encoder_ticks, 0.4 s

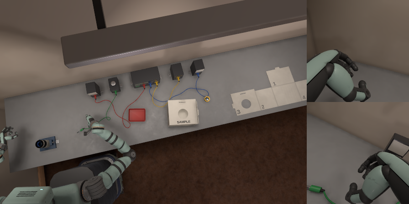R joints 29 45 -11 119 80 -87 69, 493 -179 88, -7 47 -88, 99 12 -1, 17, tips 14 19 90, 14 60 91, 6 37 62. L joints 37 88 -25 131 57 -58 140, 525 253 216, 45 -65 -62, -82 -57 0, 16, tips 14 -20 90, 14 -59 92, 6 -36 62. Torso joints 202. Base. Camera 265 -614 1510, 19 -4 -98, -22 -98 0
2377,2561,1927,3408,2962,1053,2833,17,14,19,90,14,60,91,6,37,62,2472,3049,1766,3542,2693,1386,3645,16,14,-20,90,14,-59,92,6,-36,62,202,0,0,2048

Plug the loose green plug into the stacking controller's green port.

2403,2554,1897,3390,3047,1064,2719,17,14,19,91,13,60,91,6,37,62,2472,3050,1766,3543,2693,1386,3645,16,14,-20,90,14,-60,91,6,-36,62,202,0,0,2048
